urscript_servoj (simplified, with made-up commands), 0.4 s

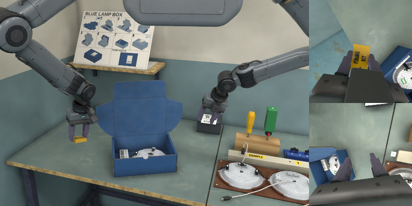R joints 7 52 -73 117 -8 -46 -92, 252 -127 181, 30 30 -90, 8 -95 -29, 50. L joints -61 35 -3 118 1 -54 70, 85 388 156, 9 22 -97, 61 -78 -12, 44. Torso joints 717. Base. Camera -891 7 687, 93 7 -36, 8 -100 1
right: servoj([0.1281, 0.9070, -1.2704, 2.0346, -0.1391, -0.8052, -1.6128])
right: rq_move(120)
left: servoj([-1.0675, 0.6119, -0.0564, 2.0629, 0.0126, -0.9486, 1.2154])
left: rq_move(135)
set_torso([0.717])
set_base([0.000, 0.000, 0.0000])

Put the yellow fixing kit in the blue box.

right: servoj([0.1282, 0.9072, -1.2702, 2.0357, -0.1397, -0.8059, -1.6122])
left: servoj([-0.9221, 0.6562, -0.3909, 2.1164, 0.2081, -1.0647, 0.9302])
left: rq_move(145)
set_base([0.000, 0.000, 0.0002])
